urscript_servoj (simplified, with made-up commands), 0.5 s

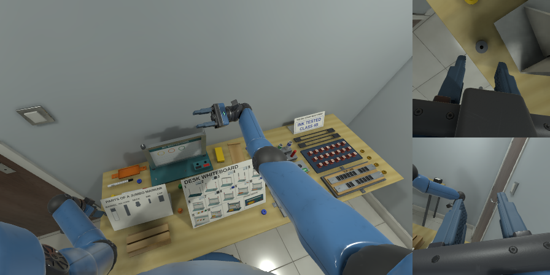R joints -4 49 32 98 -110 53, 599 32 493, -39 90 19, 82 25 52, 45. L joints 54 12 70 10 -81 -83, 359 539 93, 15 -8 -98, -46 -89 0, 44. Torso joints 828. Base. Head 0 52. Camera 106 0 998, 62 0 -78, 0 -100 0
right: servoj([-0.0766, 0.8636, 0.5608, 1.7191, -1.9247, 0.9251])
right: rq_move(134)
left: servoj([0.9503, 0.2069, 1.2205, 0.1771, -1.4058, -1.4527])
left: rq_move(136)
set_torso([0.828])
set_base([0.000, 0.000, 0.0000])
set_head([-0.0015, 0.9000])

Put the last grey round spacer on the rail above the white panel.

left: servoj([0.9867, 0.2483, 1.0243, 0.3243, -1.2562, -1.5608])
set_base([0.000, 0.000, -0.0002])
set_head([-0.0004, 0.9016])
